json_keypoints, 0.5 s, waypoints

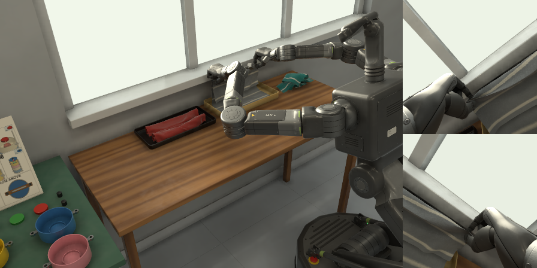R 736 -31 149, 50 0 -86, 86 0 50, 0, tips 16 39 123, 16 54 124, 6 45 63, -10 43 56, -22 42 51. L 737 228 144, 51 1 -86, -86 0 -51, 0, tips 16 -38 123, 16 -54 124, 7 -45 63, -10 -43 56, -22 -42 51. Base. Camera -620 1173 937, 71 -44 -55, -56 -82 -6
{"right": {"points": [675.4, -30.9, 252.8, 727.3, -30.8, 144.1, 744.6, -30.9, 154.2], "thumb": [15.6, 39.4, 122.7], "index": [16.5, 54.3, 123.8], "middle": [6.3, 44.9, 62.6], "ring": [-9.9, 43.0, 55.9], "little": [-21.8, 41.8, 50.9]}, "left": {"points": [676.0, 227.7, 247.7, 728.4, 228.5, 139.3, 745.6, 228.5, 149.5], "thumb": [15.6, -37.8, 123.1], "index": [16.4, -53.9, 124.5], "middle": [6.9, -45.3, 63.1], "ring": [-10.1, -42.8, 55.8], "little": [-21.8, -41.7, 51.0]}, "base": [0.0, 0.0, 0.000]}

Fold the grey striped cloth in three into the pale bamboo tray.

{"right": {"points": [679.4, -30.6, 237.9, 735.8, -31.0, 131.5, 752.7, -31.1, 142.4], "thumb": [15.8, 47.0, 120.2], "index": [17.5, 47.1, 121.2], "middle": [6.2, 44.9, 63.0], "ring": [-10.3, 42.5, 55.9], "little": [-21.2, 41.1, 51.1]}, "left": {"points": [679.5, 227.6, 234.7, 736.1, 228.2, 128.4, 752.9, 228.2, 139.2], "thumb": [15.9, -46.7, 120.0], "index": [17.8, -43.9, 120.5], "middle": [6.9, -45.4, 63.1], "ring": [-10.2, -43.0, 55.5], "little": [-21.2, -40.9, 51.7]}, "base": [0.1, 0.0, 0.000]}
